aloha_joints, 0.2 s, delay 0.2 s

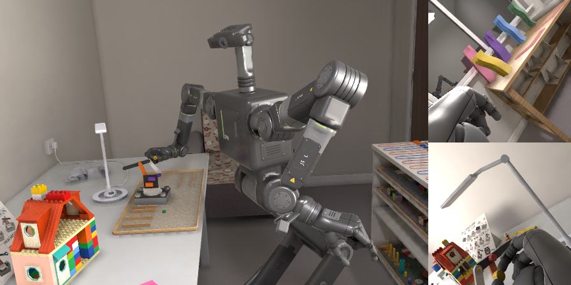R joints 9 97 -84 83 57 89 96, 249 -500 174, 37 92 -12, 92 -34 19, 4, tips 18 33 106, 19 58 108, 7 45 63, -10 43 56, -22 42 51. L joints 8 119 -62 126 62 -89 158, 46 622 170, -37 25 -89, 52 -74 -42, 35, tips 15 -12 124, 15 -81 125, 7 -44 74, -10 -41 66, -22 -39 60. Torso joints 283. Base. Camera 665 1323 696, -35 -90 -24, -92 38 -7
[0.135, 2.082, -1.085, 2.200, 1.091, -1.555, 2.754, 0.37, 0.015, -0.012, 0.124, 0.015, -0.081, 0.125, 0.007, -0.044, 0.074, -0.010, -0.041, 0.066, -0.022, -0.039, 0.060, 0.163, 1.700, -1.473, 1.445, 0.995, 1.545, 1.673, 0.04, 0.018, 0.033, 0.106, 0.019, 0.058, 0.108, 0.007, 0.045, 0.063, -0.010, 0.043, 0.056, -0.022, 0.042, 0.051, 0.283, 0.000, 0.000, 0.000]

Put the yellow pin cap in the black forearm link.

[0.135, 2.082, -1.085, 2.200, 1.091, -1.556, 2.754, 0.37, 0.015, -0.012, 0.124, 0.015, -0.081, 0.125, 0.006, -0.044, 0.073, -0.010, -0.041, 0.065, -0.021, -0.039, 0.060, 0.168, 1.726, -1.474, 1.657, 1.179, 1.427, 1.706, 0.00, 0.019, 0.036, 0.105, 0.020, 0.052, 0.104, 0.007, 0.045, 0.063, -0.010, 0.043, 0.056, -0.022, 0.042, 0.051, 0.283, 0.000, 0.000, 0.000]
